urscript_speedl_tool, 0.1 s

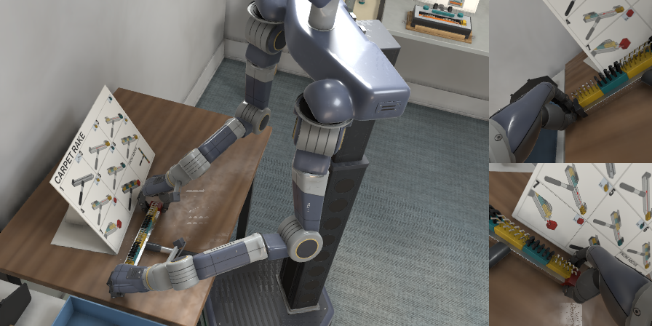R -153 1222 1041, 0 100 0, -98 0 19, 30, tips 10 24 124, 24 69 125, 6 69 125, -11 43 56, -22 41 51. L -207 1220 757, -29 95 6, 94 30 -19, 0, tips 15 -42 124, 23 -51 125, 6 -50 125, -10 -41 60, -22 -41 55. Base. Camera 1238, 7 69 72, 100 -10 0

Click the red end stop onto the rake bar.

speedl(in_tool([-0.038, 0.000, -0.002, 0.00, 0.00, 0.00]), a=5) # right
rq_move(216) # right
set_thumb([-0.016, -0.009, 0.000]) # right
set_index([0.000, 0.000, 0.000]) # right
set_middle([0.000, 0.000, 0.000]) # right
set_ring([0.000, 0.000, 0.000]) # right
set_little([0.000, 0.000, 0.000]) # right
speedl(in_tool([-0.018, 0.000, -0.007, 0.00, 0.00, 0.00]), a=5) # left
rq_move(255) # left
set_thumb([0.000, 0.000, 0.000]) # left
set_index([0.000, 0.000, 0.000]) # left
set_middle([0.000, 0.000, 0.000]) # left
set_ring([0.000, 0.000, 0.000]) # left
set_little([0.000, 0.000, 0.000]) # left
set_base([0.000, 0.000, 0.00])
